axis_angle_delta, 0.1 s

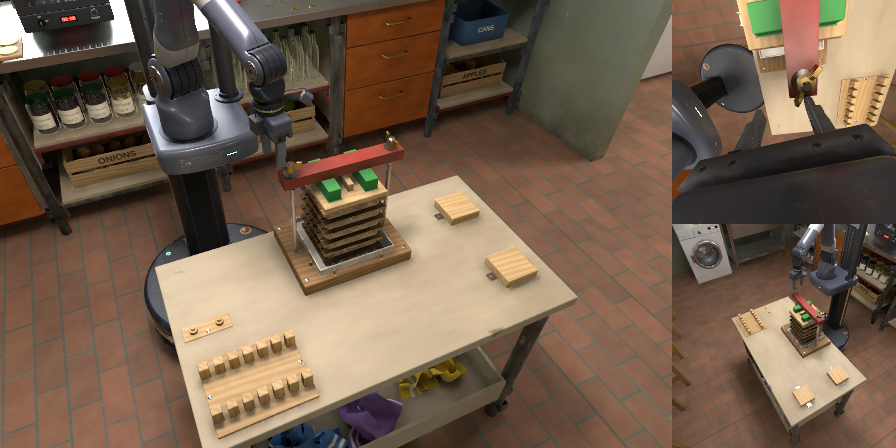R 422 135 352, 1 0 -100, 99 16 1, 57. Base. Camera 1335 -140 1055, -64 31 -70, 42 91 1

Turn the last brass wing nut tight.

position: -2.2 1.7 0.0; rotation: -0.01 0.06 1.00 8.5; gripper: 5.6
base: 0.0 0.0 0.0
